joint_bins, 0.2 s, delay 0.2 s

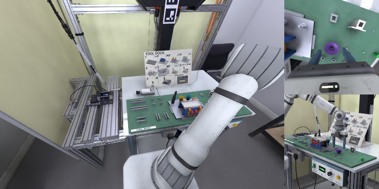R joints 54 25 95 0 60 -74, 379 -441 66, 0 0 -100, 35 -94 0, 70. Torso joints 387. Camera 5 137 562, 71 -12 -70, -16 -99 0

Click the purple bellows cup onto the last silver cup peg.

128 131 131 128 123 128 161 128
